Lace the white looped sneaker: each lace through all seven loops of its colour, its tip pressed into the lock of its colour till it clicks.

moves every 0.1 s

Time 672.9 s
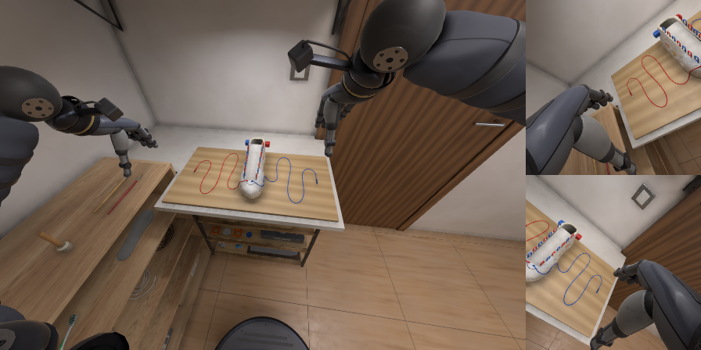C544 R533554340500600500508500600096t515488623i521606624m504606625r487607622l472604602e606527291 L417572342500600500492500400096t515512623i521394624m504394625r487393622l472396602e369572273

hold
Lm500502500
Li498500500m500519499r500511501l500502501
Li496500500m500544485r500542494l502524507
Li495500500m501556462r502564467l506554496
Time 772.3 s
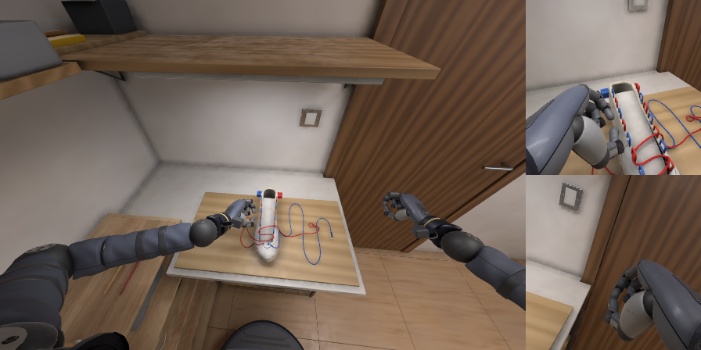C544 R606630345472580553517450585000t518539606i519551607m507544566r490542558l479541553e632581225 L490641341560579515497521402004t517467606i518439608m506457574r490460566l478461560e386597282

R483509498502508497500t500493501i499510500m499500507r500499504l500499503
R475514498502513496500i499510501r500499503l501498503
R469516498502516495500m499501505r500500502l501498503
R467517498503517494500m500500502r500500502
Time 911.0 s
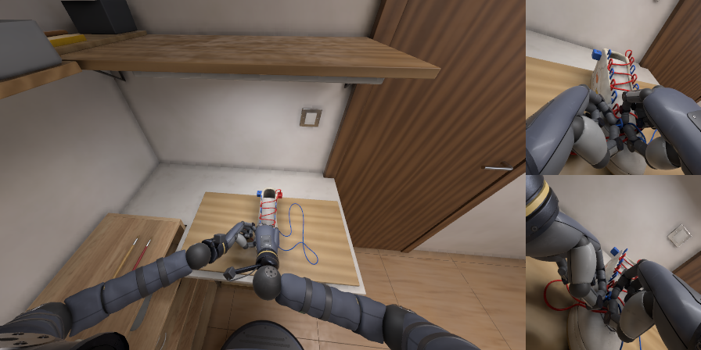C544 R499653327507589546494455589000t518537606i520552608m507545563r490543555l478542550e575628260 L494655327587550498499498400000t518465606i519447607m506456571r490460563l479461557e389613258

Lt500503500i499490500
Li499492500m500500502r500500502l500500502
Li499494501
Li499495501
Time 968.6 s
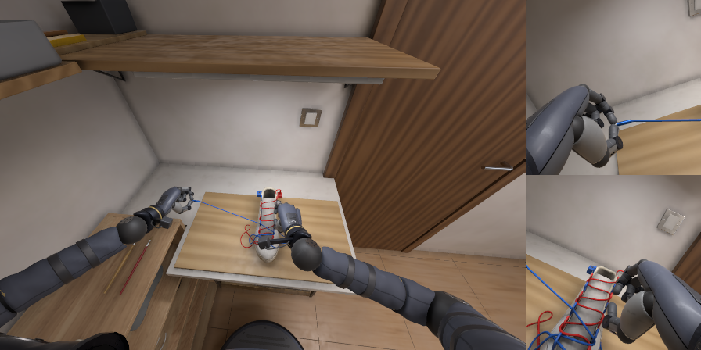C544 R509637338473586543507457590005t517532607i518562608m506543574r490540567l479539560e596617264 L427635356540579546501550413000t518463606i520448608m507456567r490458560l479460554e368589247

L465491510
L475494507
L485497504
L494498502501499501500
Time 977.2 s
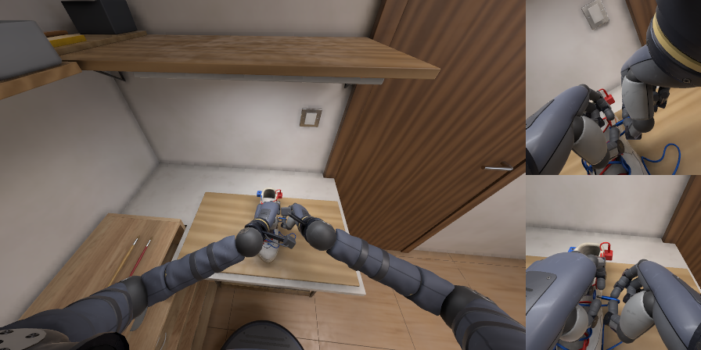C544 R517644339451585519534499594000t518536606i519554608m506544566r490541560l479540554e602611266 L512643341531589533483540410005t517467606i518439608m506456572r490460564l479462558e418624274

L499500500m500500502r500500502
L498499500m500500502l500500501
R500500500500499501500 L496497500l500500501
R500501501501499502500 L492495500
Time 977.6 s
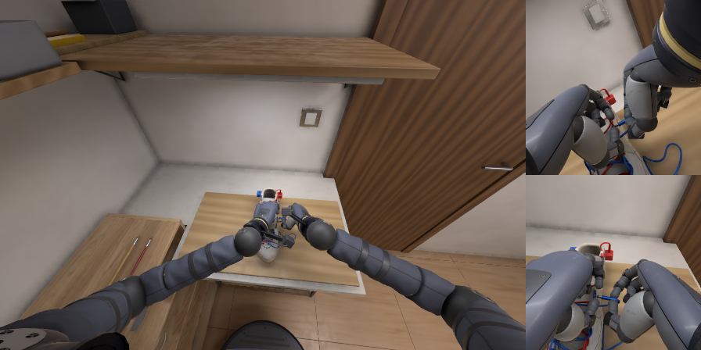C544 R517644339450585518533499594000t518536606i519554608m506544566r490541560l479540554e602611266 L511642341531589533483540410005t517467606i518439608m506456574r490460565l479461559e417624274

R500505501501498506500 L490495503
R500510501502495511500 L490498506501499500500e492496502
R501513502502493515500 L491503507501498500500e494497501
R502513503503493517500 L493508507501498500500e496499498
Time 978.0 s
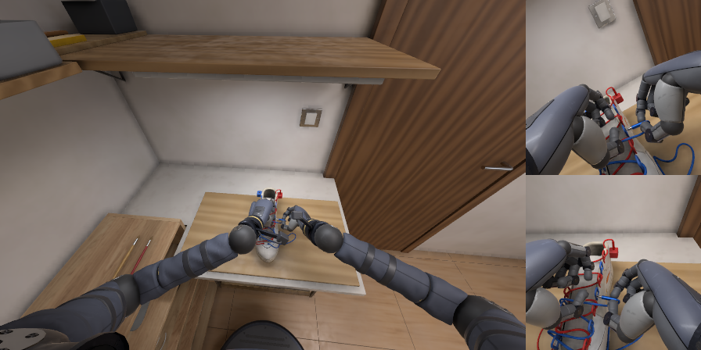C544 R516648340436575516526502597000t518536606i519554608m506544566r490541560l479540554e606610261 L506643344530589535484540410005t517467606i518439608m506457574r490460566l479461560e414623274

R502513503503493517500 L496511506501498499500e499501496
R501513503503493516500 L499512503
R500510504502495513500 L500511500
R499505506502497508500 L500508500
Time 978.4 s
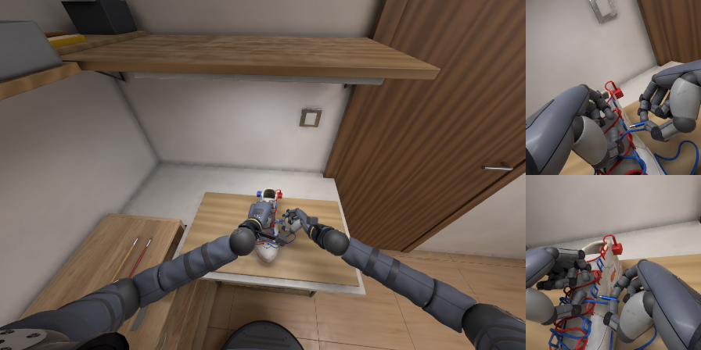C544 R516653341420559512517503598000t518536606i519554608m506544566r490541560l479540554e608610258 L506647345530588536486541410005t517467606i518439608m506457574r490460566l479461560e414623272

R499501506501498504500 L500505500
R499500505
R499500504 L500500500
hold
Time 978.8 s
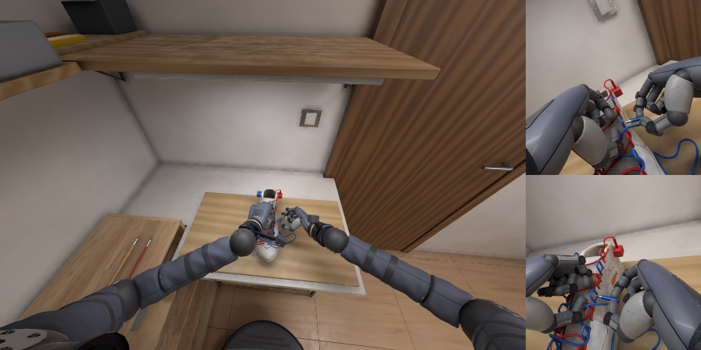C544 R515653343419557512516502599000t518536606i519554608m506544566r490541560l479540554e608609259 L506648345530588536486541410005t517467606i518439608m506457574r490460566l479461560e414624272

hold
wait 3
R499499500500500502500
R497499500501500504500
R495499500501501504500 L501500500
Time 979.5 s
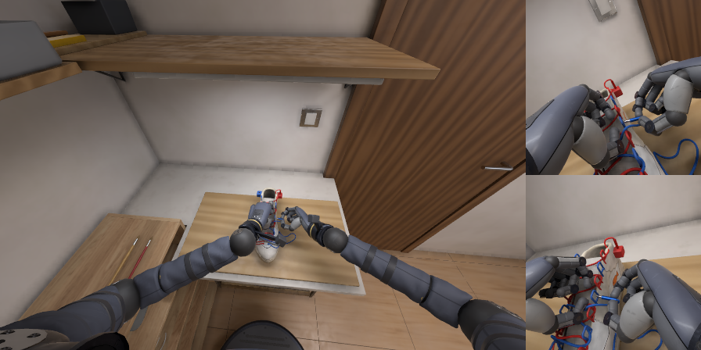C544 R515652343417555512516502599000t518536606i519554608m506544566r490541560l479540554e607610259 L506648345530588536486541410005t517467606i518439608m506457574r490460566l479461560e414624272

R493498500500501503500
R492496501500500502500
R491496501
R492498501 L501500500
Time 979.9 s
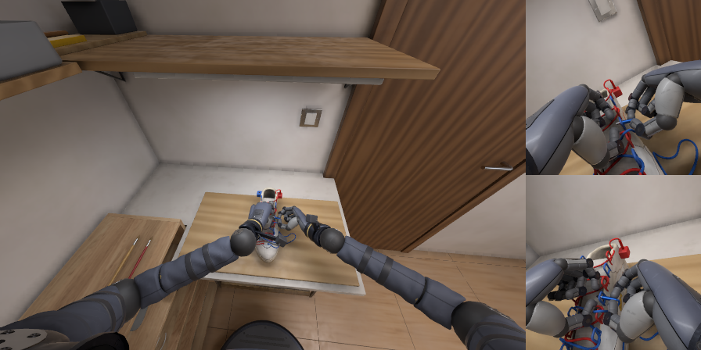C544 R511651344416552512516503599000t518536606i519554608m506544566r490541560l479540554e605612259 L506648345530588536486541410005t517467606i518439608m506457574r490460566l479461560e414624272

R495498500
R498499500
L500500500
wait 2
Lt500495500i500505500
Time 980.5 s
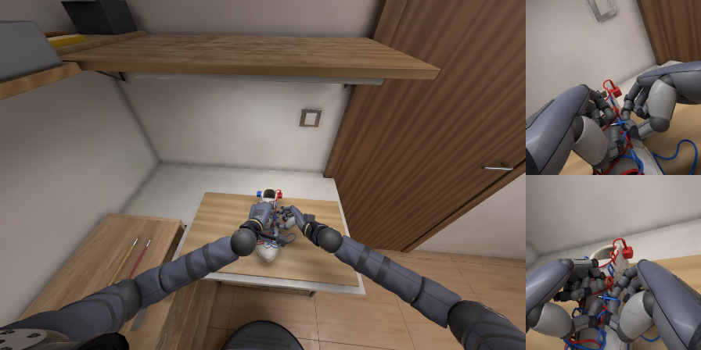C544 R510651344416552512516503599000t518536606i519554608m506544566r490541560l479540554e604613259 L506648345530588536486541410005t517467606i518439608m506457574r490460566l479461560e414624272

hold
Li500505500
Li501506499
hold
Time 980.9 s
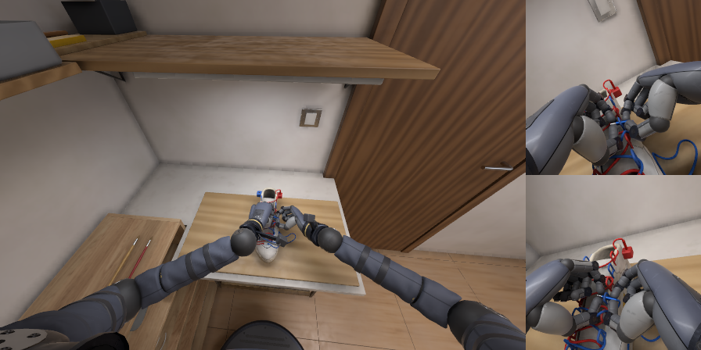C544 R510651344416552512516503599000t518536606i519554608m506544566r490541560l479540554e604613259 L506648345530588536486541410000t517463606i519444608m506457574r490460566l479461560e414624272

Lt500504500i501505499
Lt500502500i500501500
Lt500498498i500503498m500500498r500499499l500499499
Lm500500497r500500497l501500497
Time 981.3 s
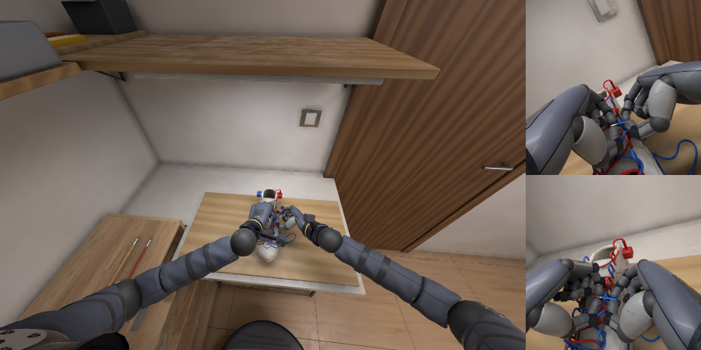C544 R510651344416552512516503599000t518536606i519553608m506544566r490541560l479540554e604613259 L506648345530588536486541410000t517465606i519447608m506456574r490460565l478461559e414624272

Lm500500497
Lm500500497r500500497l501500497
Lm500500497r500500497l500500498
Lm500500497l500499498
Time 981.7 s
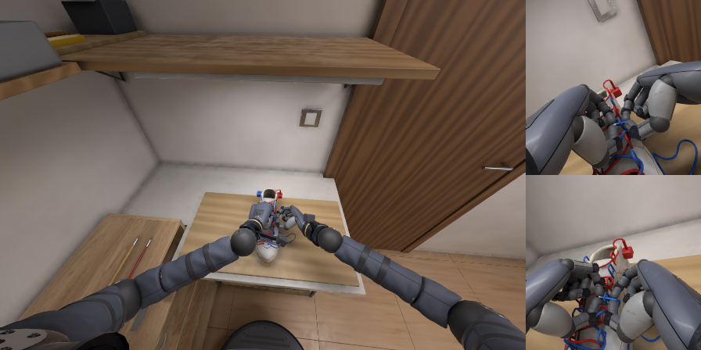C544 R510651344416552512516503599000t518536606i519553608m506544566r490541560l479540554e604613259 L506648345530588536486541410000t517463605i519448607m506456570r490460562l479461556e414624272

Rt500502499m500500501r500501500 Lm500500497r500499498l500499498
Rt500499500i500502499m500500502r500500502l500500502
Rt500497501i499506500m500500505r500499504l501498503 Ll500499499
Rt500496501i499508500m500500504r500499505l501498503
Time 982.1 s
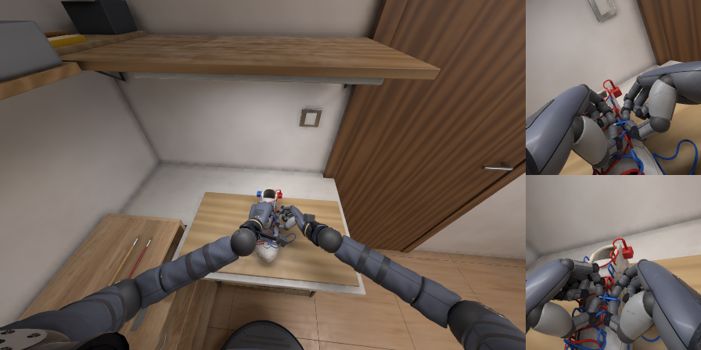C544 R510651344416552512516503599000t517535606i519557608m506543570r490540562l479539556e604613259 L506648345530588536486541410000t517463605i519448607m506456567r490459560l479459554e414624272

Rm500500502r500500504l500499503 Lr499499499
Rt500497500m500500502r500500502
R500499500m500500502r500500502
R500498500l500500501
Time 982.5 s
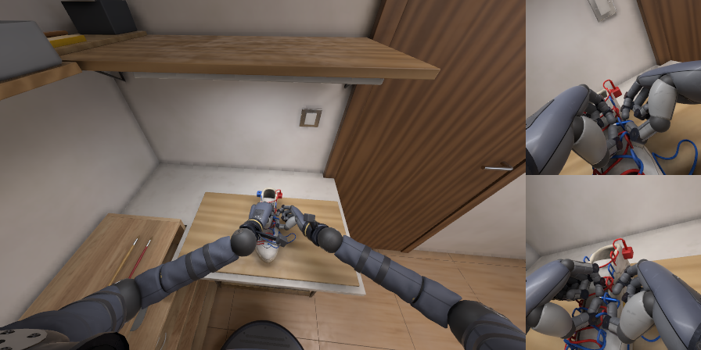C544 R510650344416552512516503599005t517532606i518562608m506543572r490540566l479539559e604612259 L506648345530588536486541410000t517463605i519448607m506456567r490458559l478459554e414624272

R502495499m500500502 L497499500498499500500
R504491499 L494497501495498501500
R504487500501500498500t500501500e508492503 L491496501493498501500
R502484501503500495500e506492506 L489495501491497501500
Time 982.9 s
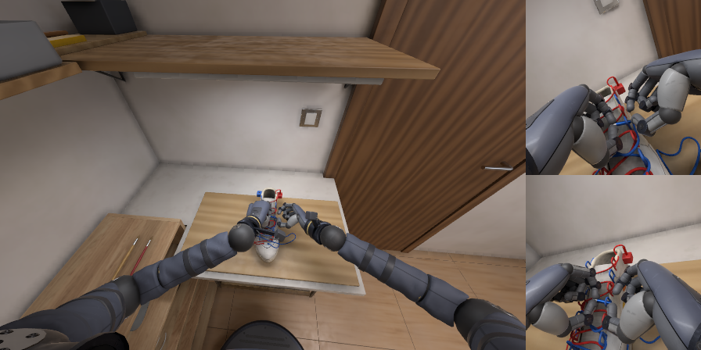C544 R511646344417554513516501599005t517532606i518562608m506543574r490540566l479539559e606610260 L503647345529591530488534407000t517463605i519448607m506456567r490458559l478459554e413623274

R499481502504500490500 L487495501491497501500
R496479504506501486500 L487493501493498500500
R493479504507501483500 L488492503494498498500
R492482504507500483500 L491491503495499494500
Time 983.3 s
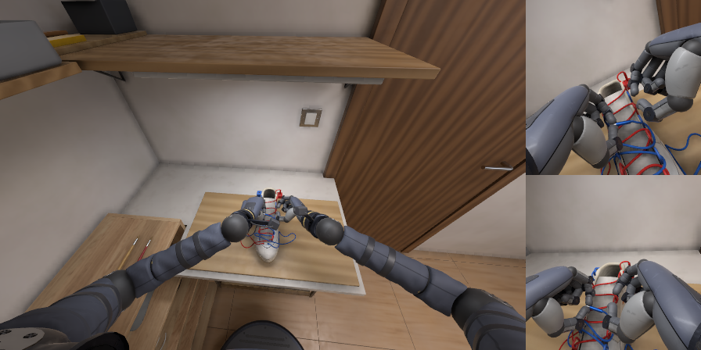C544 R510638346430569519516489598005t517533606i518562608m506543574r490540566l479539559e606609264 L498644346529593521492524403000t517463605i519448607m506456567r490458559l478459554e411620276

R493487503507500484500 L495490504494500489500
R495493503507501485500 L498491505493500485500
R495496503507501485500 L499492506492500483500
R495498503506500485500 L499495505492500482500e487494498
